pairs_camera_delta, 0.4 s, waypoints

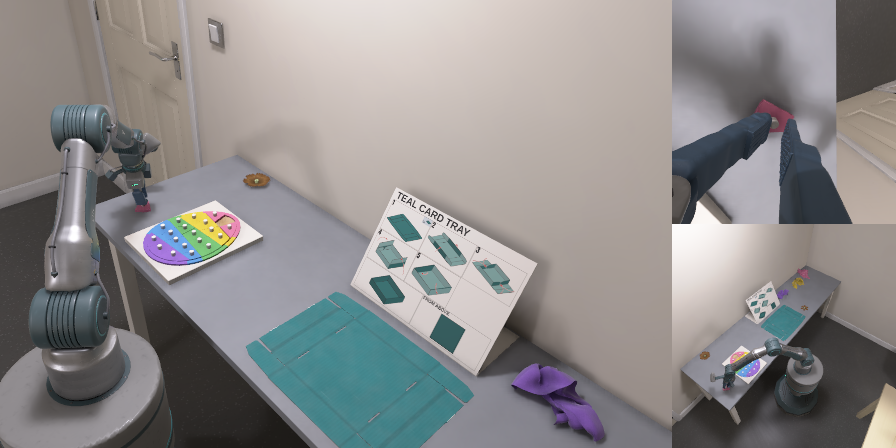R -629 -91 1774, -12 59 80, -20 -80 57, 17. Base. Camera 1768, 5 -82 -57

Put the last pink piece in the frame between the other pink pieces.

position x=-1 y=+18 z=+12 | base forward=+0 left=+0 turn_left=+0.0
